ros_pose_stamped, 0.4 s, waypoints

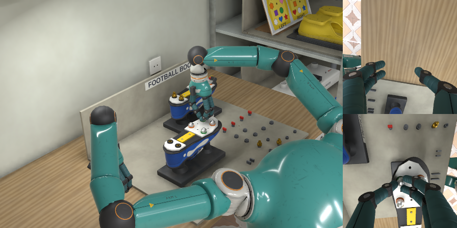R 544 11 173, -4 -2 -100, -96 -27 5, 7, tips 0 -12 145, 12 14 147, -12 8 145. L 349 458 177, 0 -1 -100, 91 41 0, 62, tips 0 40 145, 12 -39 146, -12 -39 147. Base. Camera -741 850 1076, 76 -42 -50, -51 -86 -5
right_pose: {position: {x: 0.5437, y: 0.0114, z: 0.1727}, orientation: {x: 0.798, y: -0.603, z: -0.012, w: 0.020}}
right_gripper: {position: 0.0065}
right_thumb: {thumb_x: 0.0000, thumb_y: -0.0123, thumb_z: 0.1450}
right_index: {index_x: 0.0115, index_y: 0.0144, index_z: 0.1471}
right_middle: {middle_x: -0.0115, middle_y: 0.0083, middle_z: 0.1452}
left_pose: {position: {x: 0.3492, y: 0.4576, z: 0.1769}, orientation: {x: 0.545, y: 0.838, z: -0.003, w: 0.004}}
left_gripper: {position: 0.0623}
left_thumb: {thumb_x: 0.0000, thumb_y: 0.0404, thumb_z: 0.1451}
left_index: {index_x: 0.0115, index_y: -0.0391, index_z: 0.1464}
left_middle: {middle_x: -0.0115, middle_y: -0.0389, middle_z: 0.1466}
base: {forward: 0.0000, left: 0.0000, turn_left: 0.000}

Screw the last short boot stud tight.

right_pose: {position: {x: 0.5435, y: 0.0095, z: 0.1709}, orientation: {x: 0.821, y: -0.571, z: -0.013, w: 0.020}}
right_gripper: {position: 0.0252}
right_thumb: {thumb_x: 0.0000, thumb_y: -0.0230, thumb_z: 0.1447}
right_index: {index_x: 0.0115, index_y: 0.0242, index_z: 0.1458}
right_middle: {middle_x: -0.0115, middle_y: 0.0225, middle_z: 0.1455}
left_gripper: {position: 0.0628}
left_thumb: {thumb_x: 0.0000, thumb_y: 0.0406, thumb_z: 0.1451}
left_index: {index_x: 0.0115, index_y: -0.0394, index_z: 0.1464}
left_middle: {middle_x: -0.0115, middle_y: -0.0393, middle_z: 0.1466}
